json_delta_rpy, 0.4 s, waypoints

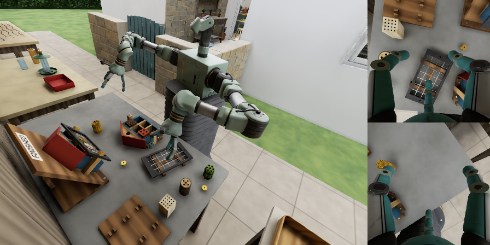R 493 -317 197, 46 -10 -88, -73 -60 -31, 142, tips 0 -82 147, 71 41 147, -71 41 147. L 494 314 174, 45 10 -89, 73 -62 30, 89, tips 0 53 147, 46 -26 147, -45 -26 146. Base. Camera 771 719 738, -53 -57 -63, -78 61 11

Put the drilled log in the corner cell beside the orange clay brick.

{"right": {"position": {"x": -0.9, "y": 0.0, "z": 0.5}, "rotation": {"roll": 0.0, "pitch": -0.1, "yaw": 0.0}, "thumb": {"thumb_x": 0.0, "thumb_y": 0.1, "thumb_z": 0.0}}, "left": {"position": {"x": -0.8, "y": -0.1, "z": 0.4}, "thumb": {"thumb_x": 0.0, "thumb_y": -0.5, "thumb_z": 0.4}, "index": {"index_x": 0.4, "index_y": -0.1, "index_z": 0.0}, "middle": {"middle_x": -0.1, "middle_y": 0.0, "middle_z": -0.1}}, "base": {"forward": 4.1, "left": -7.4, "turn_left": 2.5}}
